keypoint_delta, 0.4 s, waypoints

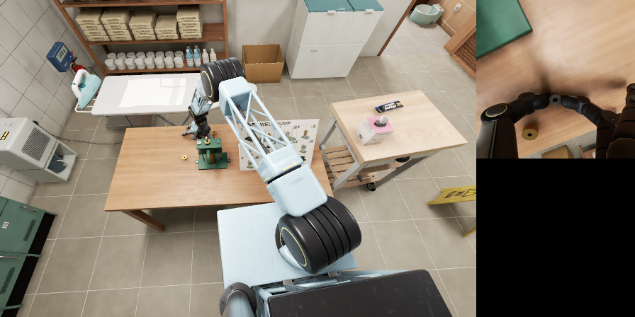R -229 1076 751, -7 100 3, -91 -8 41, 18, tips 0 -23 158, 30 125 157, 0 19 160, -30 125 157. Base. Camera 1882, 0 87 49, 100 0 0

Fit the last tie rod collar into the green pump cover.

R500500500484499507516501493t500506497i500493506m500489495r500493506 B500500500
